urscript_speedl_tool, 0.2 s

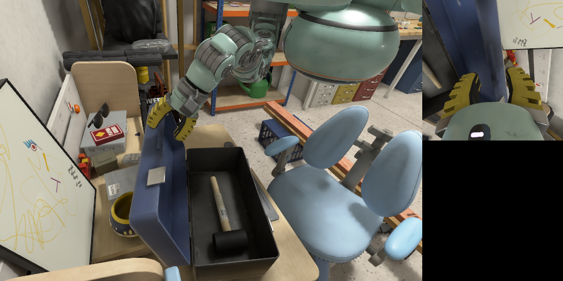R -85 304 414, -55 83 -14, -82 -56 -9, 45. Camera 649, 4 63 78, 100 -6 0

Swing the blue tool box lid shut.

speedl(in_tool([-0.010, 0.017, 0.139, 0.16, -0.02, -0.01]), a=5)
rq_move(128)
